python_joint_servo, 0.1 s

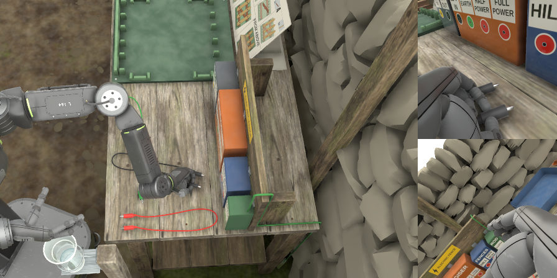R joints 98 43 -61 141 54 -69 162, 401 21 452, 21 97 -14, 94 -23 -23, 81, tips 13 -10 103, 18 89 104, 3 90 105, -11 90 102, -24 88 86. L joints 92 37 -130 85 -130 75 -6, 601 341 7, 50 5 -87, 10 -99 0, 3, tips 15 -27 91, 16 -48 92, 5 -37 58, -8 -34 53, -17 -33 47. Torso joints 685. Base. Camera 772 -194 1436, -11 45 -89, 94 35 6
right.servo_j([1.713, 0.752, -1.068, 2.455, 0.943, -1.205, 2.832])
right.gripper.move(0.081)
right.move_thumb(0.013, -0.010, 0.103)
right.move_index(0.018, 0.089, 0.104)
right.move_middle(0.003, 0.090, 0.105)
right.move_ring(-0.011, 0.090, 0.102)
right.move_little(-0.024, 0.088, 0.086)
left.servo_j([1.601, 0.648, -2.267, 1.486, -2.263, 1.309, -0.113])
left.gripper.move(0.003)
left.move_thumb(0.015, -0.027, 0.091)
left.move_index(0.016, -0.048, 0.092)
left.move_middle(0.005, -0.037, 0.058)
left.move_ring(-0.008, -0.034, 0.053)
left.move_little(-0.017, -0.033, 0.047)
torso.move(0.685)
base.move(0.000, 0.000, 0.000)

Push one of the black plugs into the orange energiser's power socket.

right.servo_j([1.707, 0.753, -1.072, 2.462, 0.932, -1.206, 2.837])
left.servo_j([1.686, 0.754, -2.271, 1.567, -2.228, 1.328, -0.155])
left.gripper.move(0.000)
left.move_thumb(0.016, -0.040, 0.083)
left.move_index(0.018, -0.034, 0.083)
left.move_middle(0.005, -0.037, 0.055)
left.move_ring(-0.009, -0.034, 0.051)
left.move_little(-0.017, -0.033, 0.045)
torso.move(0.688)
